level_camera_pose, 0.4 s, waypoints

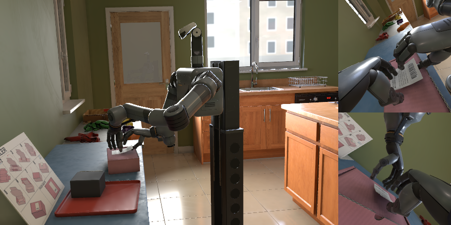R -232 445 1698, -66 75 7, -75 -66 -3, 32, tips 17 21 124, 26 70 125, 6 70 124, -15 70 121. L -280 445 1649, 8 100 3, 45 -1 -89, 49, tips 17 -14 123, 27 -79 125, 6 -79 125, -15 -79 121. Base. Camera 1351, -1 16 99, 100 4 0
R442611675434575507425434497032t500500500i500500500m500500500r500500500 L430611662508600503545499411049t500500500i500500500m500500500r500500500 B500500500

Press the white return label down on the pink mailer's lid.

R442611674434575507425434497032m500499500 L430618664507600503545500411049i500501500m500499500
